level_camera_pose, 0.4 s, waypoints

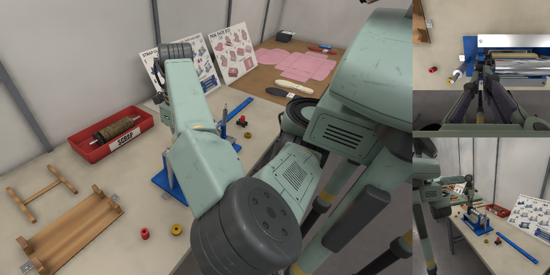R -61 420 457, 0 100 0, 60 0 80, 7. Base. Camera 1385, 2 65 76, 100 -3 0
R485605364500600500560500580007 B500500500

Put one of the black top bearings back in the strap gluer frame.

R485608364500600500560500580000
